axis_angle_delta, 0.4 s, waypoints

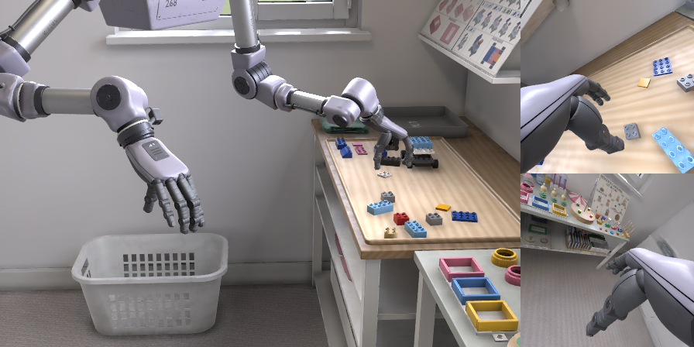R 397 -406 254, 0 0 -100, 100 0 0, 96, tips 15 -12 123, 26 105 124, 5 106 125, -16 106 122, -40 102 103. L 393 440 114, 1 0 -100, -51 -86 0, 75, tips 15 -2 124, 25 -92 126, 5 -92 125, -11 -40 66, -27 -38 60. Base. Camera 1211 -1199 732, -58 74 -34, 79 61 -1

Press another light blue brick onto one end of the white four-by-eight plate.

right position: 0.0 0.0 0.0; rotation: 0.98 0.04 0.21 0.1
left position: 2.2 -8.9 -4.6; rotation: 0.04 0.05 1.00 6.7; gripper: 7.5; thumb: 0.0 0.1 0.0; index: 0.0 0.0 0.0; middle: 0.0 0.0 0.0; ring: 0.0 0.0 0.0; little: 0.0 0.0 0.0
base: 0.0 0.0 0.0
